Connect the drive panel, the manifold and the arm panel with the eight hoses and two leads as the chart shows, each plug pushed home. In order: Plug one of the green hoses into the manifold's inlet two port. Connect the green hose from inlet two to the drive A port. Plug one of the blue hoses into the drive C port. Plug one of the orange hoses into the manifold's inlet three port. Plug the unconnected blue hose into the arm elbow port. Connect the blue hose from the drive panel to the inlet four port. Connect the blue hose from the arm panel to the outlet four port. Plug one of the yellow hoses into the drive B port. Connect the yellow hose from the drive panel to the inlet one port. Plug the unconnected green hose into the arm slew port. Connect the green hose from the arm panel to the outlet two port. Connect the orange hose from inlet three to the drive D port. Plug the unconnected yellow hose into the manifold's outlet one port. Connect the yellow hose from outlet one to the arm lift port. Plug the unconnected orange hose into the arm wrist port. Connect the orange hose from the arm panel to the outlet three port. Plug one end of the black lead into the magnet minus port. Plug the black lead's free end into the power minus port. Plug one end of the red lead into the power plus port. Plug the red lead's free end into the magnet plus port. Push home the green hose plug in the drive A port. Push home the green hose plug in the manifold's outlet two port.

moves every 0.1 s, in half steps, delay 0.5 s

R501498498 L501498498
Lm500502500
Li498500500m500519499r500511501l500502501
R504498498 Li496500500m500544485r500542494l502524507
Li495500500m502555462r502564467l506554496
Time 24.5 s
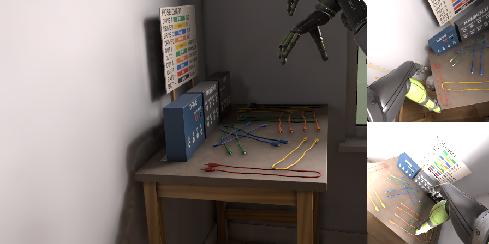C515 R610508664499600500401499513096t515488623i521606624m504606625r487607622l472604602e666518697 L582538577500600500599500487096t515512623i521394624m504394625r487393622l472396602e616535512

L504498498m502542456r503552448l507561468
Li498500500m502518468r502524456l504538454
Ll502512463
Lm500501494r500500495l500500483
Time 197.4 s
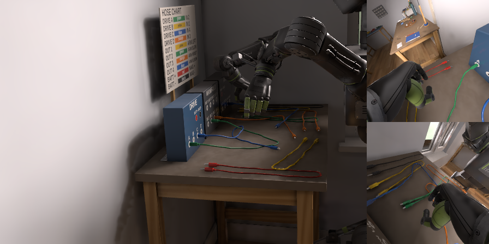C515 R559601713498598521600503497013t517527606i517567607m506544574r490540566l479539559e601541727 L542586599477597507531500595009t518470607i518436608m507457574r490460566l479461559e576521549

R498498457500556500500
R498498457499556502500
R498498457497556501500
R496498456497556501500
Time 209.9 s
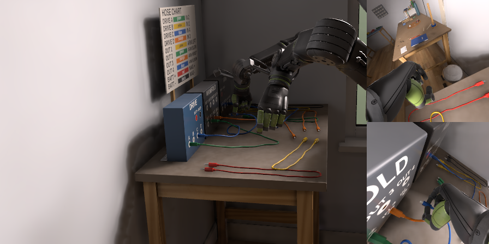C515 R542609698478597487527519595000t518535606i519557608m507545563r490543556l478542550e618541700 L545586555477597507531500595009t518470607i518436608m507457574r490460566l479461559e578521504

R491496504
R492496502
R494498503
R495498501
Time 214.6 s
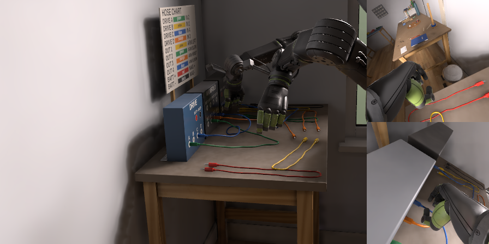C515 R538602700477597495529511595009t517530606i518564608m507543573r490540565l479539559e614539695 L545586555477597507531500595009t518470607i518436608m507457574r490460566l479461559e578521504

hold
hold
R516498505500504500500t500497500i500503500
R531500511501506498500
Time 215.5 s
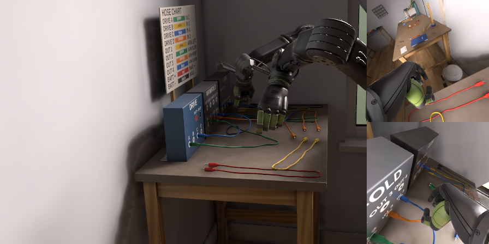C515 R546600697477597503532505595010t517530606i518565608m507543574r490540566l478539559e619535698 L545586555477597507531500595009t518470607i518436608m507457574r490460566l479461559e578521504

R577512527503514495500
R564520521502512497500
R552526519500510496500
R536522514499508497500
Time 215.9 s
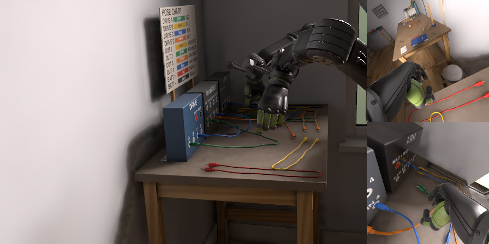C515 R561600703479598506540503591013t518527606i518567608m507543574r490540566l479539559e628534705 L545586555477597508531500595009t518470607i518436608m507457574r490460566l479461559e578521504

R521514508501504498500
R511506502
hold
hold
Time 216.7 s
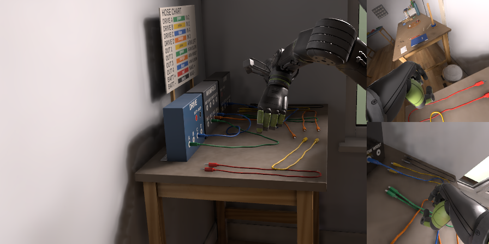C515 R583607711484598510553500585013t518527606i518567608m507543574r490540566l479539559e642537714 L545586555477597507531500595009t518470607i518436608m507457574r490460566l479461559e578521504

R475530515t500502500i499500500
R471536518t500503499i500497499r500500499l500500499
R479536511t500501500i500498500r500501500l501500500
R492530505t500501499i501495498r500500499l500500499
R499520502t500499501i500500501r500500501l500500501
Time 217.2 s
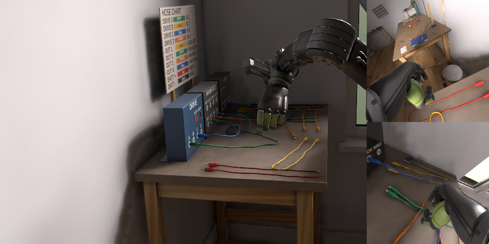C515 R582609712484598510553500585010t518529606i518565608m507543574r490540566l479539559e641537714 L545586555477597507531500595009t518470607i518436608m507457574r490460566l479461559e578521504

R501514498
R501506498i500501501
hold
hold
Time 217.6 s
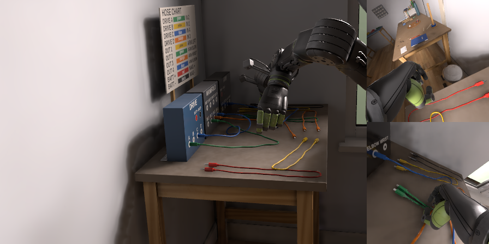C515 R576617715485598510553500585005t518533606i518562607m507543574r490540566l479539559e636541713 L545586555477597507531500595009t518470607i518436608m507457574r490460566l479461559e578521504

Rt500505500i500495500
hold
Ri500495500
Ri501495500
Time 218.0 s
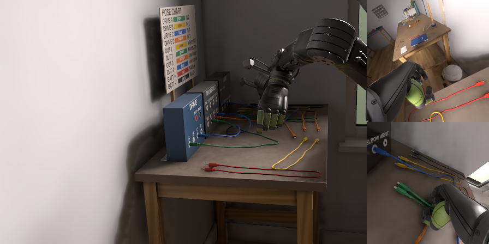C515 R576620715484598510553500585006t517532607i518562608m507543574r490540567l478539560e635543712 L545586555477597507531500595009t518470607i518436608m507457574r490460566l479461559e578521504

Ri501495500
Rt500501500i501495500
Rt500497500i501495499
Rt500497499i501494498
hold
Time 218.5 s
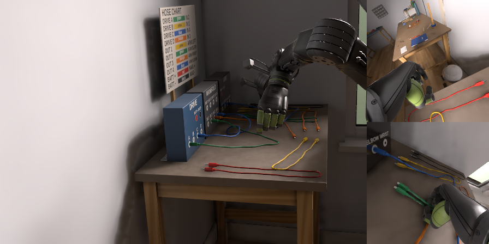C515 R576620715484598510553500585000t518536607i518557608m507543574r490540567l478539560e635543712 L545586555477597507531500595009t518470607i518436608m507457574r490460566l479461559e578521504

Rt500505498i500497498r500500499l501500499
Rt500512495i501493494m500500498r500500497l501500498
Rt501517492i502488491m500500497l501500497
Rt501517491i503486490m500500497r500500497
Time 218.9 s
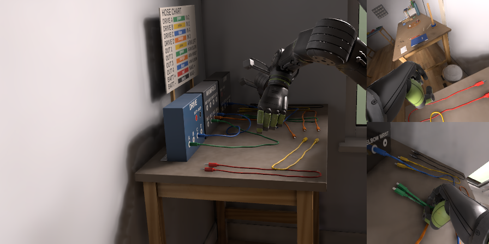C515 R576620715484598510553500585000t518535607i519553609m507543574r490540567l478539560e635543712 L545586555477597507531500595009t518470607i518436608m507457574r490460566l479461559e578521504

Rm500500497r500500497l501500497
Rm500500497r500500497
Rm500500497r500500497l501500498
Rm500500497r500500497l500500498
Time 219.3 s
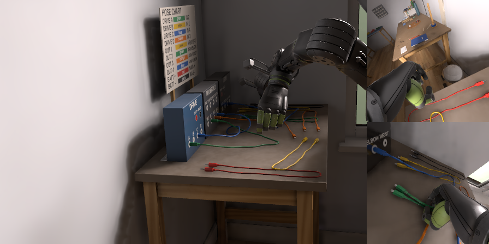C515 R576620715484598510553500585000t518536606i520551608m507543573r490540565l479539558e635543712 L545586555477597507531500595009t518470607i518436608m507457574r490460566l479461559e578521504

R503494499500502500500m500500497l500500498
R504490500m500500497r500501497l500501498
R510486506500502500500m500500497
R516484512500504500500m500501498l500501499
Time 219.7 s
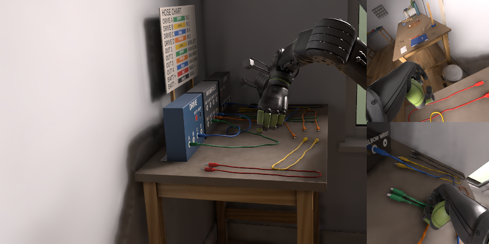C515 R576620715484598510553500585000t518537606i519551607m507544569r490540561l480539555e635543712 L545586555477597507531500595009t518470607i518436608m507457574r490460566l479461559e578521504

R524486519500504500500m500501498r499501499l500501499
R532492524500504500500r499501499
R534496525500504500500l500501499
R531500523r500501499
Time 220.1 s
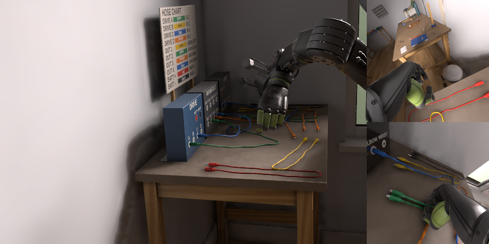C515 R577619716485598510554500584000t518537606i519551607m507544565r491540558l479540553e635542713 L545586555477597507531500595009t518470607i518436608m507457574r490460566l479461559e578521504

R523504516l500501499e527514514
R516506509r500501499e519516511
R508502502502498501500r500501499e510510506
hold
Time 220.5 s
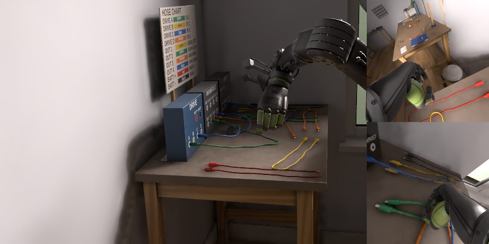C515 R582617720485598510556500583000t518537606i519551607m507545563r490541557l479541552e640542715 L545586555477597507531500595009t518470607i518436608m507457574r490460566l479461559e578521504

R503498499
hold
hold
hold
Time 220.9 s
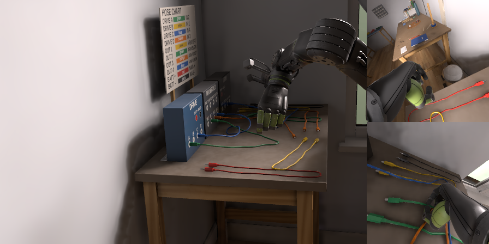C515 R586618723485598510557500582000t518537606i519551607m507545563r490542556l478542551e646544718 L545586555477597507531500595009t518470607i518436608m507457574r490460566l479461559e578521504

hold
R501496498498500499500
R501496498498500496500t501511493i502491493m500500502r500500501l500499501
R501496498498500499500t500500499i500504498m500497504r500498506l501498505
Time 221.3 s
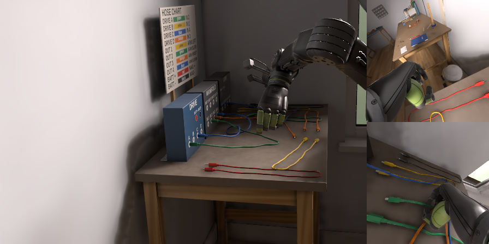C515 R586618723484598511556500583000t518537606i519551607m507545563r490543556l478542551e647545718 L545586555477597507531500595009t518470607i518436608m507457574r490460566l479461559e578521504

R501496498501500503500t499491500i498516500m499499506r500498505l501497506
R503494499t499489501i498518501m499498508r500498508l501498507
R503490499502500501500t499488502i498515501m500500506
R501486498t499494500i499506500m500501505r500500504
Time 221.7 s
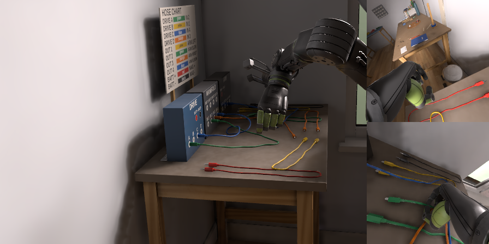C515 R586618723485598510556500583000t518537606i519551607m507545563r490543556l478542551e647545718 L545586555477597507531500595009t518470607i518436608m507457574r490460566l479461559e578521504

R501480498t500498500i500501500l500500501
R501476498i500499500
R501472494500496500500
R501470482500484500500
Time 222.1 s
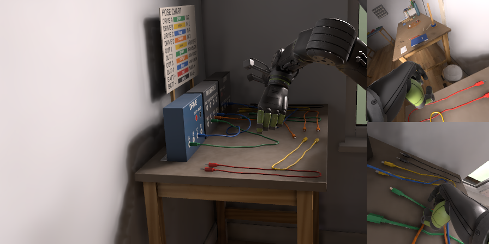C515 R586617723485598510556500583011t518528606i518567608m506542571r490540563l479539558e647545718 L545586555477597507531500595009t518470607i518436608m507457574r490460566l479461559e578521504

R503468472500470500500
R502470464500460500500
R503476460500456500500
R502482464500462500500
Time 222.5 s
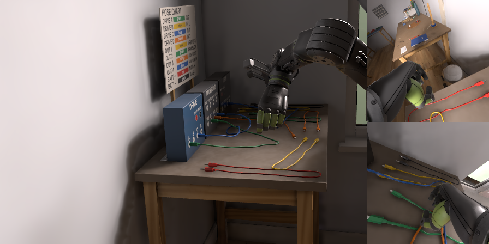C515 R586613723485598510556500583017t517524606i517570608m506544574r490540566l479539559e648543718 L545586555477597507531500595009t518470607i518436608m507457574r490460566l479461559e578521504

R501486475499472502500
R501492487500486500500
R501496494500496500500
R501498498
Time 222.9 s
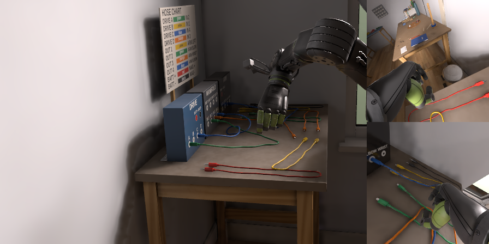C515 R587607717482598507534500594017t517525606i517569607m506544574r490540566l479539559e652541719 L545586555477597507531500595009t518470607i518436608m507457574r490460566l479461559e578521504

hold
hold
R501498494500492500500t500501500i500499500
R503500488500482500500t500506498i501495498m500500498r500500499l500501499
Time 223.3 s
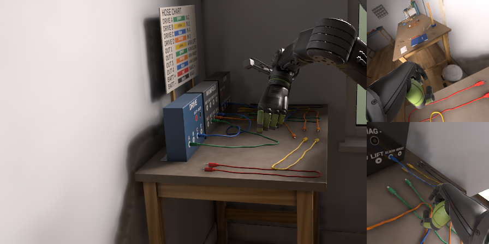C515 R587605712482598504518500598017t517525606i517569607m506544574r490540566l479539559e656541720 L545586555477597507531500595009t518470607i518436608m507457574r490460566l479461559e578521504

R504500477500468500500t500502499i500498499m500500501r499500500l500501500
R506500471498456499500t500506498i501494498m500500498r500500498l500501498e538524511
R506502466498448499500t500499501i500499501m500500501r500500501l500500501e546534513
R507504465499446502500t500504499i500496499m500500498r500500498l500500499e553536513
R507502465499444502500t500497502i499503502m500500502r500500502l500500501e552532507
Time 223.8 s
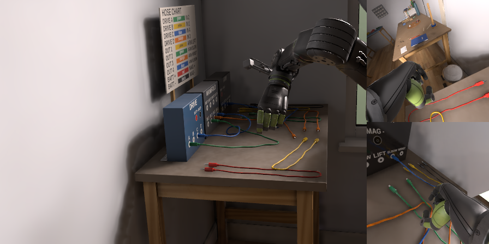C515 R587605712481598503513500599016t517525606i517569607m506544574r490540566l479539559e657541720 L545586555477597507531500595009t518470607i518436608m507457574r490460566l479461559e578521504

R505500464500444500500r500500501l501500501
R505500464500446500500t500497501
R505502464499446502500i500501500
R506502466497446501500
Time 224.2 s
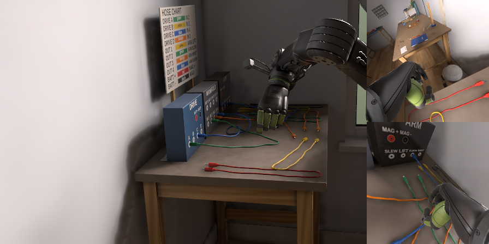C515 R588606705482598496480500598010t517529605i518565606m506543573r490540565l478540559e664546722 L545586555477597507531500595009t518470607i518436608m507457574r490460566l479461559e578521504

R504502470497450501500
R503502476500464500500
R503500483500476500500
hold
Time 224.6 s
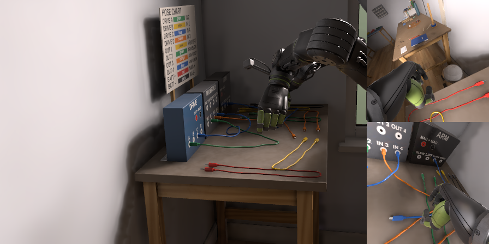C515 R589607697485598489442500581013t517527606i517567608m506543574r490540566l479539560e674552723 L545586555477597507531500595009t518470607i518436608m507457574r490460566l479461559e578521504

hold
R501500498500500500500
hold
hold
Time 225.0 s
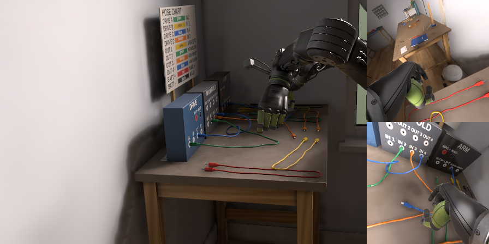C515 R590607691489598485419500559013t517527606i517567608m506543575r490540566l479539560e681556723 L545586555477597507531500595009t518470607i518436608m507457574r490460566l479461559e578521504

hold
hold
hold
R499498497
hold
